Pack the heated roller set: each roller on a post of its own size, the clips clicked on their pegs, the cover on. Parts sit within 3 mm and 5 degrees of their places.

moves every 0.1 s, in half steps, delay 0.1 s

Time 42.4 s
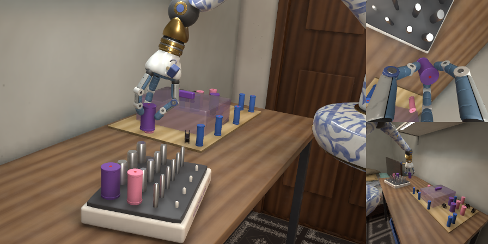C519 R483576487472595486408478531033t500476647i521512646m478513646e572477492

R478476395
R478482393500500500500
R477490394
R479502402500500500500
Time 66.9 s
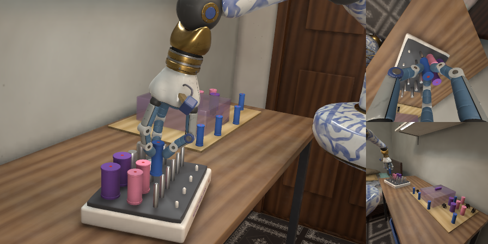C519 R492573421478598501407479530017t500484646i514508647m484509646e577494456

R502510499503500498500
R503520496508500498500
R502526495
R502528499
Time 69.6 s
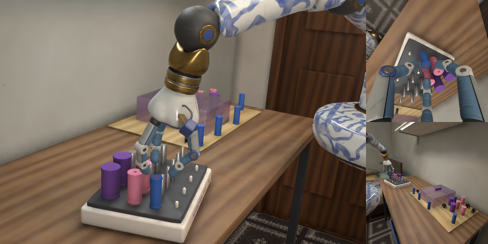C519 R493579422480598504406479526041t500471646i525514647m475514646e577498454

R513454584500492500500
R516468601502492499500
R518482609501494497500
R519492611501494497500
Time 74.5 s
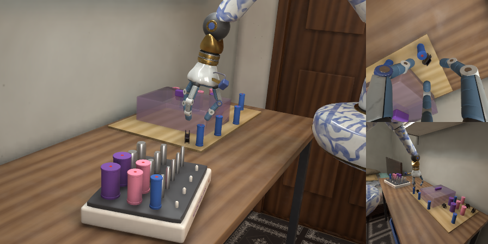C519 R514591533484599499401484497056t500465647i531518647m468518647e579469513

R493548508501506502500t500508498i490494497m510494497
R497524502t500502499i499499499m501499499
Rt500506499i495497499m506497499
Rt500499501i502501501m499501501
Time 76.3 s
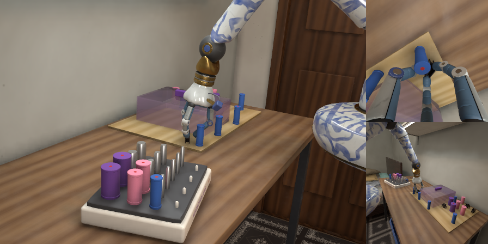C519 R512604534482598500402482500023t500485647i518510647m480511647e571478516

Rt500505500
Rt500505500
Rt500505500
Rt500505500
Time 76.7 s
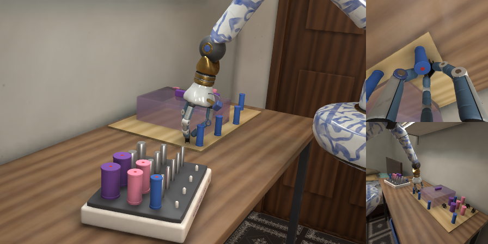C519 R512604534482598500402482500020t500491647i518511647m479511647e571478516

Rt500501499i497498499m504499499
Rt500503497i493496497m508496497
R500502500t500506496i489493495m512494495
Rt500507496i487493494
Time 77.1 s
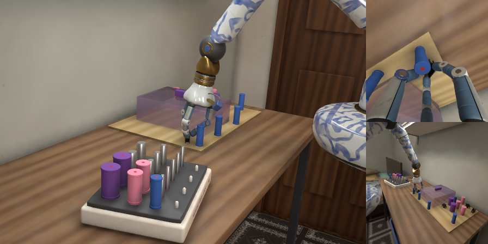C519 R512604534482598500402482500017t500493646i518510647m481510647e571478516

Rm511495495
hold
R500500500i491497496
R500488500i490496496
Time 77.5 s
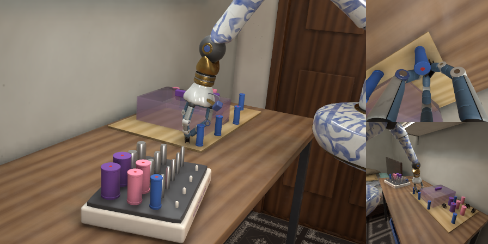C519 R512604534482598500402482500012t500495645i516508645m482509646e571478516

R500470500t500504498i492497497m508497497
R502444499500504500500t500503499i493498498m507498498
R501424497500506500500e532460475
R499412482500506500500i492498497m507498497e538456465
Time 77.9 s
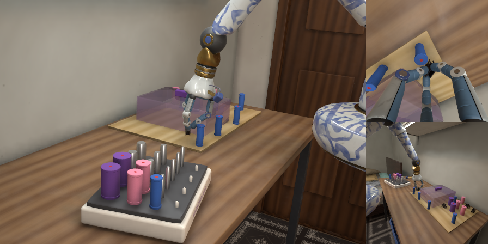C519 R513596534482598501402482502013t500495645i516508646m482509646e574474515

R498412464499506498500t500504498i491497496m509497496e539456460
R497428437499506498500t500505497i490497495m510496495e533466449
R493450414500506500500i489496495
R492472397500506500500t500506497m511496496
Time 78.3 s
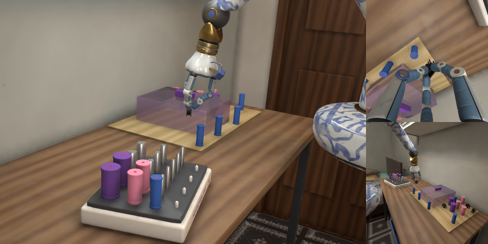C519 R512580525482598501402482506012t500495645i516508646m482509646e582466506

R492486392500506500500t500504498i491497496m509497497
R492496392499506498500t500503499i492498497m507498498
R492498392499506498500
R493500394500506500500
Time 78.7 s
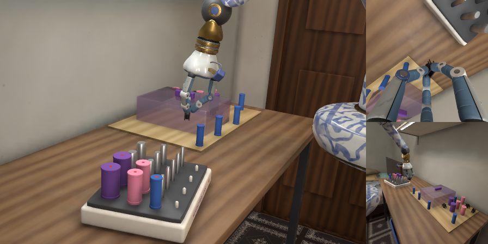C519 R510577503483599502402483510012t500495645i516508646m482509646e584464494

R493500394m508497497
R492500392500504500500
R492500392500506500500
R492500392498506501500
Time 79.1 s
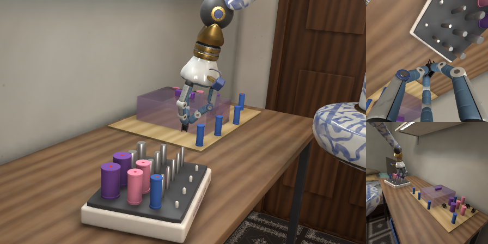C519 R508577481483599503402483514012t500495646i516508646m482509646e585466483

R493502394498506501500
R493502394500506500500
R493502394500506500500e502534439
R492504392498506501500
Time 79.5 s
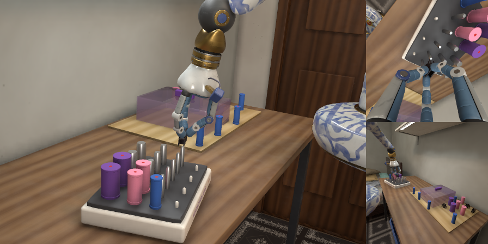C519 R507578461483599504403483518012t500495646i516508646m482509646e585471471

R493508394498506501500
R494518396500504500500
R493526398501504502500i491497496m509496496
R494534407499506503500t500504497i490497495m510496495
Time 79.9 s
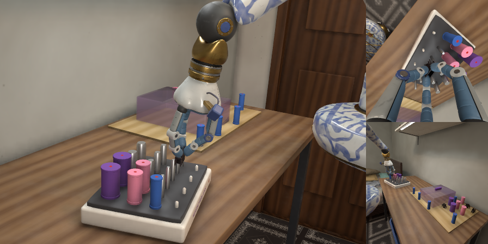C519 R505580437484599505404483522012t500495646i516508646m482509646e585481459

R495538422498506501500t500505497i489496495m511495495
R496534445498504501500
R496528465m511496495
R498516485t500503498i491497496m510497496
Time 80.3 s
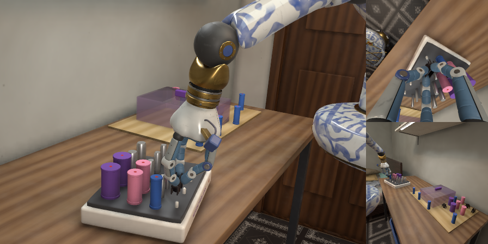C519 R504588422484598506405483526012t500495645i515508646m482508646e582493451

Rt500502499i492498497m508498497
hold
R500498500
hold
hold
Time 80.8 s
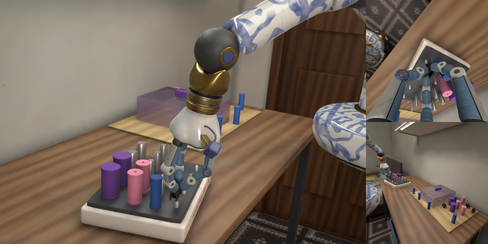C519 R504589421483598505405482526012t500495645i516508646m482508646e582495450

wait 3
R503504501501502497500
R503508501501502493500
R503510501
R501510502
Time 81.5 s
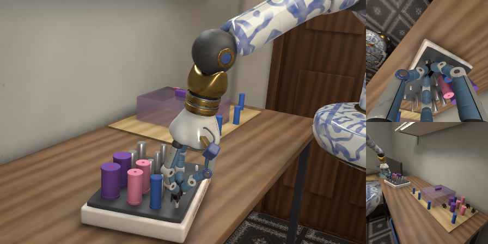C519 R504590421486599506405485527012t500495645i516508646m482508646e581496450

R500510500i492497497
R500512500
R500512500
R501512502
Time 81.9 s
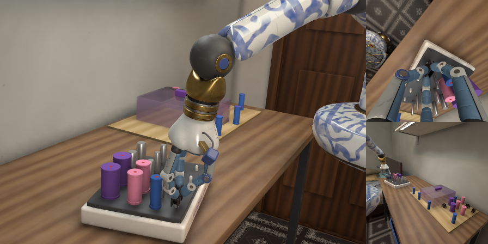C519 R504593421486599505405485527012t500495645i516508646m482508646e580498450

R500512500
R500512500
R500512500m509498497
R500516500t500504498i490497496m510498496
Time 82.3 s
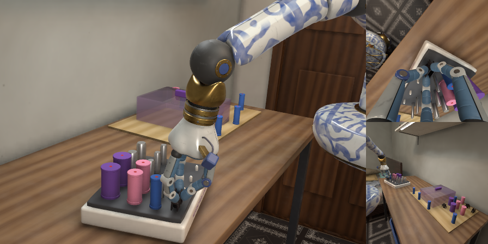C519 R504594421486599505405485527012t500494645i516508646m482508646e580499450

R501520502t500505498m511497496
R501524502i489496495m512497495
R499500498500500500500t500506497i490495496m511496496
R500500500
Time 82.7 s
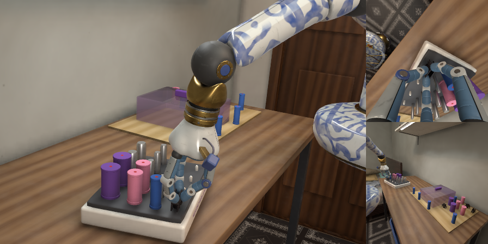C519 R504595421485599505405485527012t500495645i516508645m482508645e580499450

hold
hold
hold
hold
R500498500501500497500
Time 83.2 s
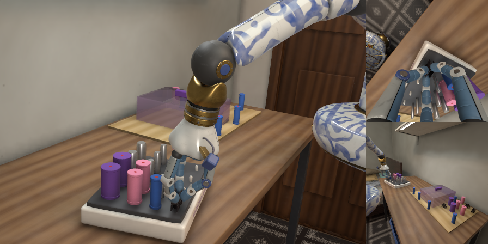C519 R504595421485599505405485527012t500495645i515508646m482508646e580498450

R500494500
Rt500504497i491496496m510496496
Rt500503498i493497497m508497497
Rt500504498i492497496m509497496
Rt500505497i490496495m511496495
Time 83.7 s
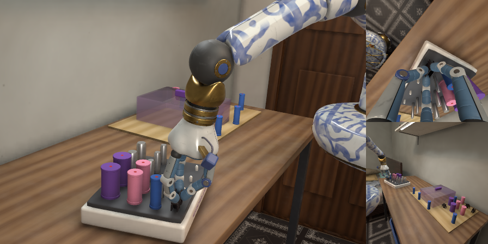C519 R504594421487599505405486527012t500495645i515507646m482508646e580499450

Rt500504498i492497497m509497497
Rt500501499i497499499m503499499
R500494500t500499500i501500500m499500500
Rt500498500i501501500m499501500
R501494502t500498500i502501500m499501500
R501494502t500498500i502502500m498502500
R500494500t500492501i505504500m495504500
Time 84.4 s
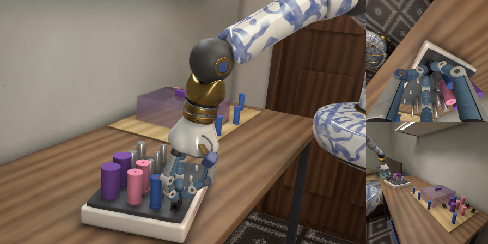C519 R504593421487599505405486527016t500493645i517508646m480509647e580498450

R500486500t500482501i509507500m491507500
R501476502500498500500t500478501i513509500m488509500
R501456506502490499500t500481500i511507500m490508500
R501442513501482497500i506504500m494504500
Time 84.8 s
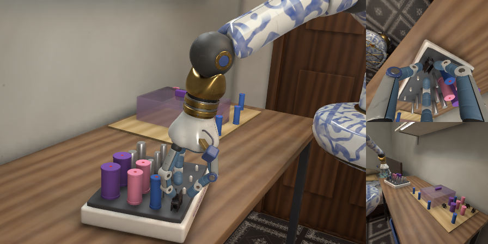C519 R504590421487599505405486526039t500477647i525514646m473515647e580497451

R501438534503478496500i501501500m499501500
R500442557503478496500m502499500
R502454584503478496500m504498500
R501468603503476496500
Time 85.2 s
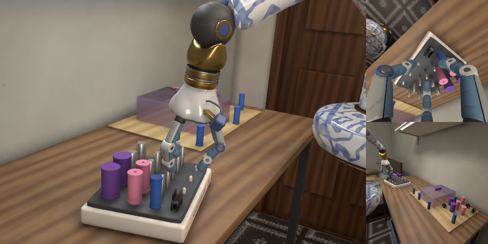C519 R504579427488599504402487512055t500466646i531518646m468518647e582487456

R501482612503476496500m502499500
R500490615502478495500
R501496616503478494500
R501498616504478495500
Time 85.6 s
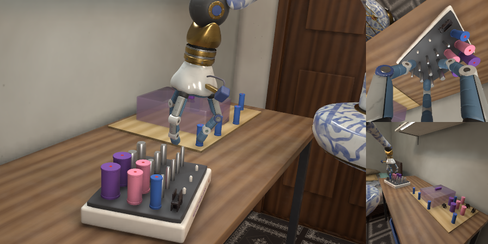C519 R505574449489599503401489495052t500466646i530517646m471517647e582476468

R500498615503478496500
R502498614503478496500
R500498615503476496500
R500498615503476496500e495488551
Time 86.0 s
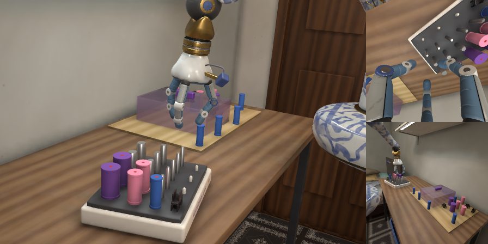C519 R505573473491600503403492479052t500466646i530517646m471517647e581470481

R502498614503478496500
R503498615503478496500
R501498616503478496500
R501498616500476496500
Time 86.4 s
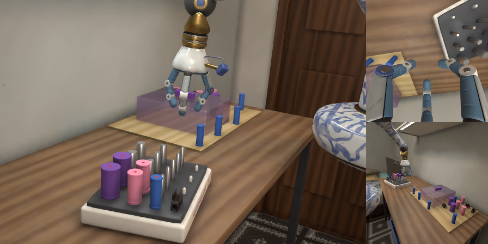C519 R506573497493600503408494462052t500466646i530517646m471517647e580468493

R502498614500476496500
R502498614501478497500
R502498614503478496500
R502498614503476496500
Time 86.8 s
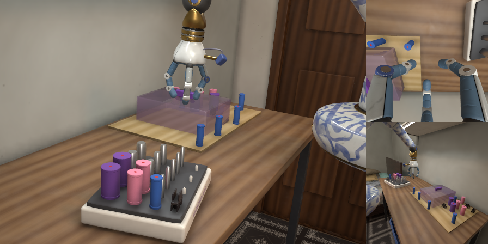C519 R506573521495600501415497447052t500466646i530517646m471517647e579469506

R500498615501476497500
R500498615501478497500
R502500614501478497500
R502504614501476497500
